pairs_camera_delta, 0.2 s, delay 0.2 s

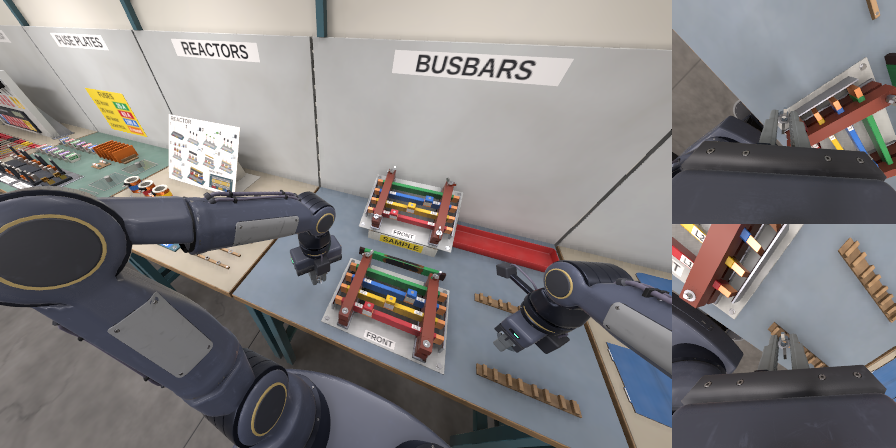R 358 249 474, 1 72 69, 91 -28 29, 16. L -46 141 587, 0 72 69, 90 -30 32, 16. Base. Camera 616, 0 -72 -69

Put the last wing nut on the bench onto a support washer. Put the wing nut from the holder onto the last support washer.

R: position x=-105 y=-6 z=+6 rotation rx=-0.1 ry=-36.3 rz=-33.8 grip=-16 | L: position x=+50 y=+34 z=-35 rotation rx=+0.1 ry=-35.3 rz=-34.6 grip=-16 | base forward=+0 left=+0 turn_left=+0.0
